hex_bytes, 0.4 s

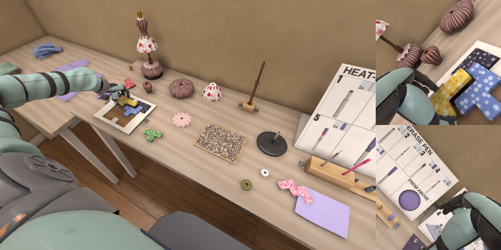R 638 260 -10, 0 100 0, 48 0 88, 81, tips 13 -10 103, 18 89 104, 3 89 105. L -313 528 563, 1 100 -2, -51 -1 -86, 30, tips 13 -11 104, 12 -69 105, 5 -38 53. Base. Head 29 48. Camera 566, -3 79 62, 100 4 0

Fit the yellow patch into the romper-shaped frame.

8008008008008008000008008008008008008008008008007FB7FB86680584881ED11800800800800800800800800800800800800800800
